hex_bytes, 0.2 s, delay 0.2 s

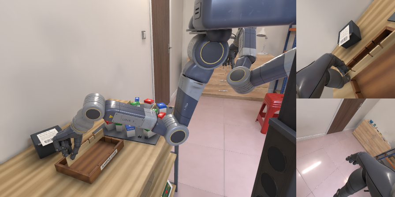R 463 201 972, 0 100 0, 2 0 100, 96, tips 15 -12 123, 21 106 124, 4 106 125, -13 107 122, -28 104 102. L -301 402 483, -13 98 -18, 92 5 -40, 0, tips 15 -40 124, 23 -54 125, 7 -54 125, -10 -43 56, -22 -42 51. Base. Camera 1259, -2 37 93, 100 5 0

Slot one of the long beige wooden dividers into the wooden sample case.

80080080080080080000080080080080080080080080080080080080080080080081481282480D884814FF2800800800800800800800800800800800800800800800800800800
